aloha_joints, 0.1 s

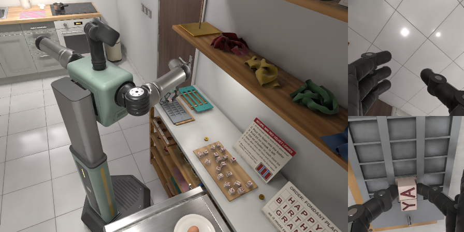R joints 93 2 -116 60 -66 20 -5, 602 -5 72, -7 8 -99, -91 40 9, 19, tips 0 -18 144, 23 83 144, 0 19 146, -23 78 145. L joints 47 98 -89 84 -49 9 0, 250 699 -5, -1 0 -100, -19 98 0, 40, tips 0 29 145, 23 -28 147, 0 -28 147, -23 -28 147. Torso joints 804. Base. Camera -474 -856 1104, 60 45 -66, 64 -76 6
[0.817, 1.719, -1.548, 1.468, -0.861, 0.162, 0.004, 0.32, 0.000, 0.029, 0.145, 0.023, -0.028, 0.147, 0.000, -0.028, 0.147, -0.023, -0.028, 0.147, 1.617, 0.035, -2.018, 1.054, -1.154, 0.352, -0.088, 0.15, 0.000, -0.018, 0.144, 0.023, 0.083, 0.144, 0.000, 0.019, 0.146, -0.023, 0.078, 0.145, 0.804, 0.000, 0.000, 0.000]

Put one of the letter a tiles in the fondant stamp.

[0.818, 1.721, -1.547, 1.474, -0.863, 0.160, 0.006, 0.32, 0.000, 0.029, 0.145, 0.023, -0.027, 0.147, 0.000, -0.027, 0.147, -0.023, -0.027, 0.147, 1.617, -0.007, -2.042, 1.022, -1.180, 0.351, -0.083, 0.16, 0.000, -0.018, 0.144, 0.023, 0.084, 0.143, 0.000, 0.019, 0.146, -0.023, 0.078, 0.145, 0.803, 0.000, 0.000, 0.000]
